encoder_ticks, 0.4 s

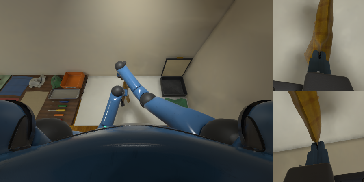R joints -36 38 59 -8 -87 -145, 596 116 228, 22 -1 -97, 0 100 -1, 2. L joints -20 -8 123 -6 -94 18, 431 114 229, 36 -2 -93, 0 -100 2, 2. Torso joints 822. Base. Head 0 63. Camera 94 0 947, 46 0 -89, 0 -100 0
1644,2484,2715,1959,1061,404,2,1824,1951,3443,1981,979,2258,2,822,0,0,2048,2050,2764

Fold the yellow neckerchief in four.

1644,2485,2707,1959,1069,404,0,1823,1947,3437,1981,989,2260,0,829,0,0,2048,2050,2764
